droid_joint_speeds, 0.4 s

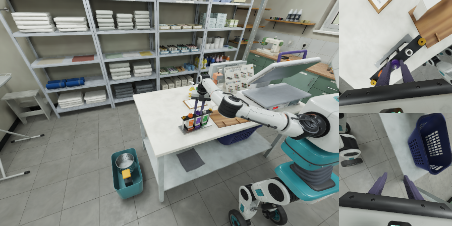R joints -43 18 23 130 -145 71 -72, 258 -360 728, 36 7 -93, 86 -40 30, 60. L joints 112 64 -113 73 -80 89 -15, 495 494 991, 0 0 -100, -39 -92 0, 31. Torso joints 377. Base. Camera -244 915 1610, 76 -21 -61, -25 -97 3

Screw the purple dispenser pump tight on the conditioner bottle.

[0.00, 0.00, 0.00, 0.01, 0.00, 0.00, 0.00, 0.53, -0.02, -0.01, 0.03, -0.02, 0.00, 0.02, -2.01, 0.77, -0.002, 0.000, 0.000, 0.000]
